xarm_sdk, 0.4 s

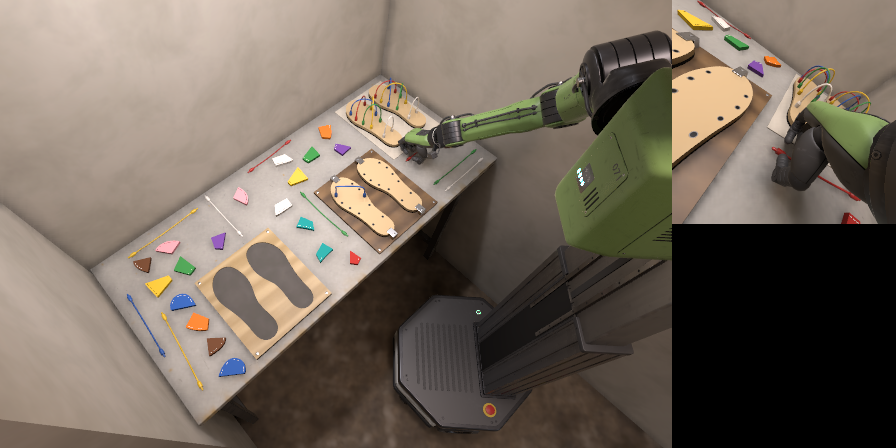R 283 -509 15, 3 1 -100, 72 -70 2, 10, tips 18 30 106, 18 65 108, 6 44 74, -10 40 66. Base. Camera 489 374 1105, 2 -49 -87, -100 -6 1
arm.set_servo_cartesian([283.3, -508.9, 14.6, 179.0, -1.6, 45.9])
arm.set_gripper_position(87)
arm.move_thumb(17.9, 29.6, 106.1)
arm.move_index(17.7, 65.0, 107.5)
arm.move_middle(6.0, 43.8, 74.4)
arm.move_ring(-9.5, 40.2, 66.4)
base.move(0.0, 0.0, 0.0)

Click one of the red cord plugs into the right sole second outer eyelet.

arm.set_servo_cartesian([285.6, -511.3, -2.2, 179.1, -1.6, 45.9])
arm.set_gripper_position(88)
arm.move_thumb(17.9, 29.4, 106.1)
arm.move_index(17.6, 65.1, 107.5)
arm.move_middle(6.0, 43.9, 74.9)
arm.move_ring(-9.5, 40.2, 66.6)
base.move(-0.1, 0.0, 0.0)
